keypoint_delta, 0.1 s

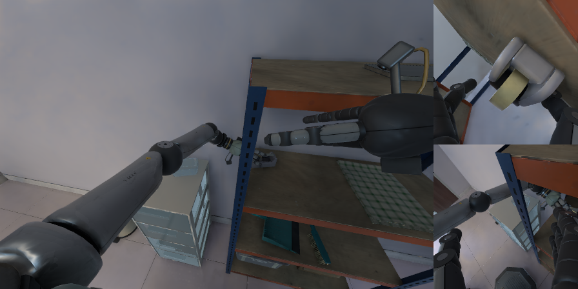R 145 152 226, -63 50 59, 76 27 59, 126, tips 0 -75 145, 23 74 147, 0 74 147, -23 74 147. L 198 521 562, 89 40 -21, -7 58 81, 88, tips 0 56 145, 23 -100 131, 0 -50 147, -23 -99 132. Camera 719, 0 61 79, 100 0 0

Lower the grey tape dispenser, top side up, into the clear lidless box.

R500500500 L501497502497497509498518506t500496500i500498498m500500500r500497497
